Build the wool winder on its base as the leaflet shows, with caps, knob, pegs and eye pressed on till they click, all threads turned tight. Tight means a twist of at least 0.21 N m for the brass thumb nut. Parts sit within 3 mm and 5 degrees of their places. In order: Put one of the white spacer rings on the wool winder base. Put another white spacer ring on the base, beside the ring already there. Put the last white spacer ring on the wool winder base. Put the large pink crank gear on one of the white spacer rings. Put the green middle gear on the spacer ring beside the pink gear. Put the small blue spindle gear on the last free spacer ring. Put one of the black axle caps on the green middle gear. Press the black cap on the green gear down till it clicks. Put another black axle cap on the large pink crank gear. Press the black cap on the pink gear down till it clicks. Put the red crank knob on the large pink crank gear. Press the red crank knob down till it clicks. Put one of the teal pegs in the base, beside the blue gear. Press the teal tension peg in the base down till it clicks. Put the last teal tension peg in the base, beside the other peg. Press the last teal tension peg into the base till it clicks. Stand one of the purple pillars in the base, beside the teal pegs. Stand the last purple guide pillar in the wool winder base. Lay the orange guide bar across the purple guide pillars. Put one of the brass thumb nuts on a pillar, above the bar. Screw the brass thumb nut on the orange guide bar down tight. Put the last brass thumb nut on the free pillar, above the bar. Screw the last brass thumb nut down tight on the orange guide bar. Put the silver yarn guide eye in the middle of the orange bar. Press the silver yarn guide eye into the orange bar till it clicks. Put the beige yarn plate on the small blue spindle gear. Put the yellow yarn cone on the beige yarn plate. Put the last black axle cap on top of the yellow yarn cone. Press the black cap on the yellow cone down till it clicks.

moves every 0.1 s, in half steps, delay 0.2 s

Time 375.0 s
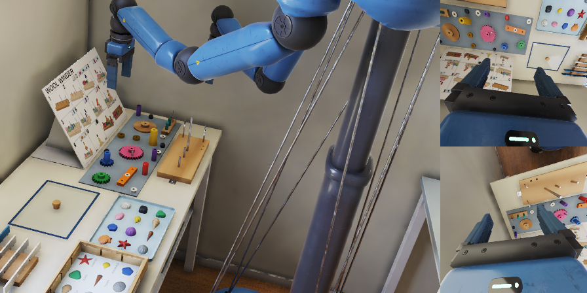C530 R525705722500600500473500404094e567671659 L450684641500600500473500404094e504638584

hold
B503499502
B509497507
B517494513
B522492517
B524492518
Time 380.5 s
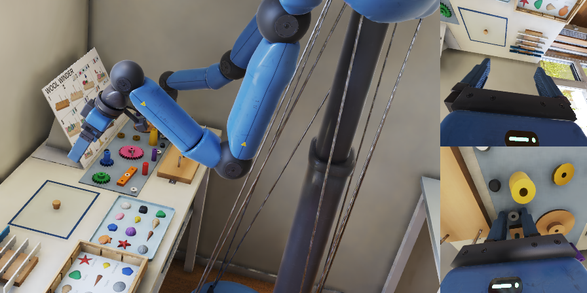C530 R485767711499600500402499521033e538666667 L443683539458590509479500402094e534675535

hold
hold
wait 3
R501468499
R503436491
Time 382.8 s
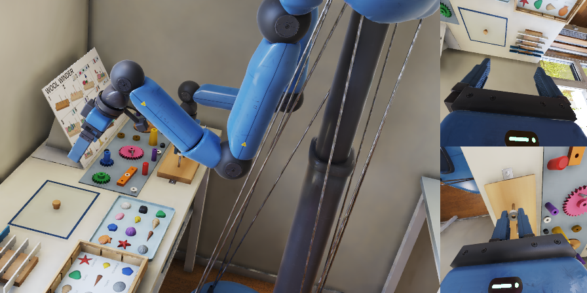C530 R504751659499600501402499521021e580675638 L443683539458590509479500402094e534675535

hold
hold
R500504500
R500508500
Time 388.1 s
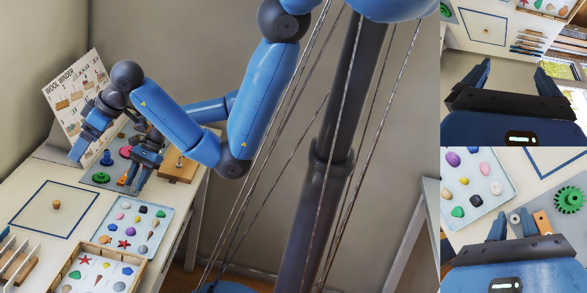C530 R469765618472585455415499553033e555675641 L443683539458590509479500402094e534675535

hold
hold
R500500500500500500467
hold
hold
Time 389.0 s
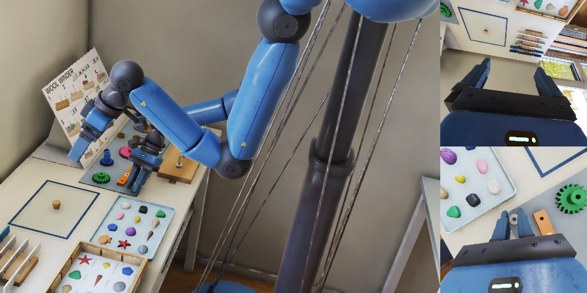C530 R469766618471585455415499553020e554675641 L443683539458590509479500402094e534675535

hold
R507478507501492499500
R516460521501482499500
R531460540500462500500
R546468556500444500500
R549476559499434499500
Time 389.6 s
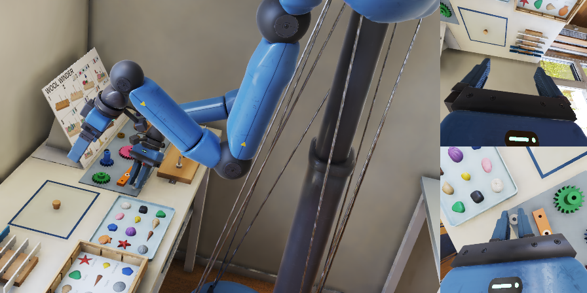C530 R471761621476585453410499544020e556675642 L443683539458590509479500402094e534675535

R546482556500428497500
R543484554501428499500
R542484552501428499500
R541486549501428499500
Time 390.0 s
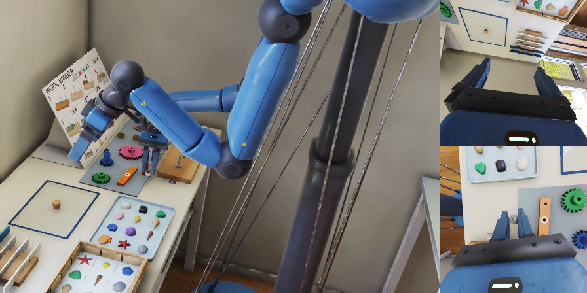C530 R480756632498585447400499502020e552674645 L443683539458590509479500402094e534675535

R539486549500428500500
R537488551500428500500
R537488554501428499500
R539488555501428499500
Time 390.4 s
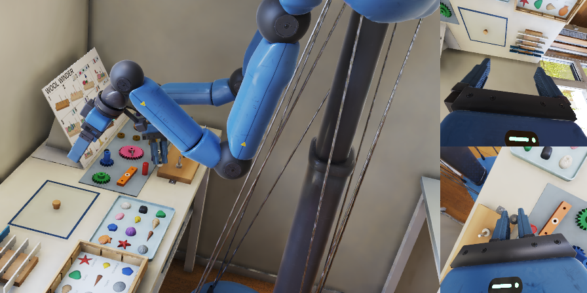C530 R490752645528585456417499445020e544672649 L443683539458590509479500402094e534675535

R538488557501428499500
R538488559501428499500
R539488564501428499500
R541488571501430501500
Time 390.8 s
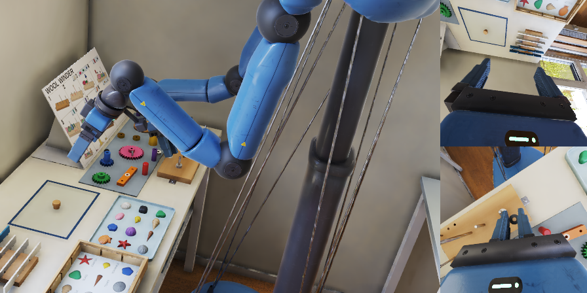C530 R498750656546585474451500413020e542672649 L443683539458590509479500402094e534675535

R544492573503434500500
R535502560501452499500
R523512540501470499500
R512512522
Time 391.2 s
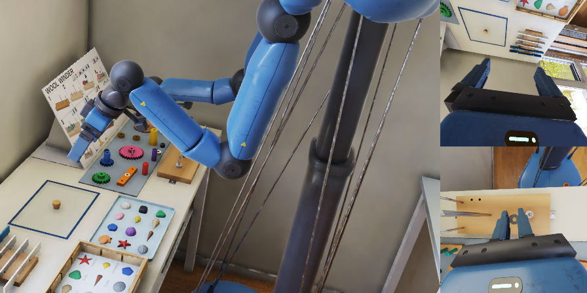C530 R507748671552585500501500400020e549674647 L443683539458590509479500402094e534675535

R503504508500496500500
hold
hold
hold
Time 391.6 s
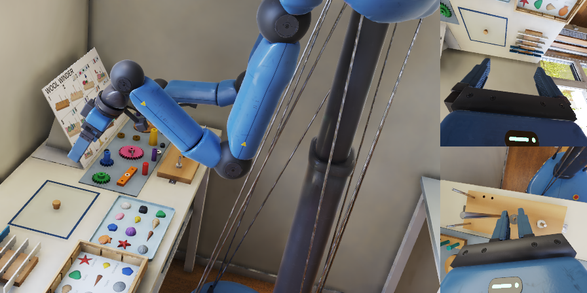C530 R510750676553585508514500401020e551674647 L443683539458590509479500402094e534675535

hold
R500506497
R500512497
R499512499
R499512501
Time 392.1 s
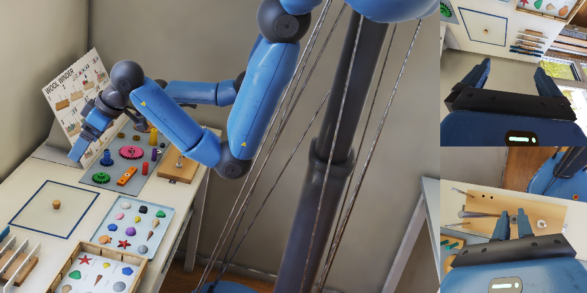C530 R510751676552585508514500401020e550674647 L443683539458590509479500402094e534675535

R500518500
R501524499
R501532499
R501540499
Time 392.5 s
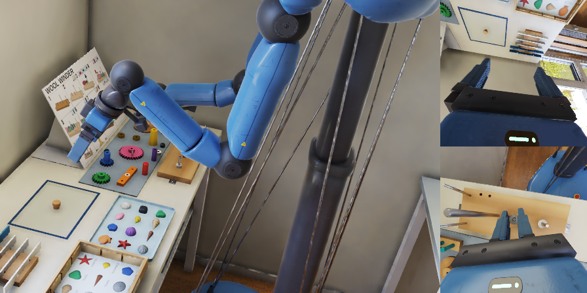C530 R510754676553585508514500401020e549674648 L443683539458590509479500402094e534675535

R500534500
R500522500
R500510500
hold
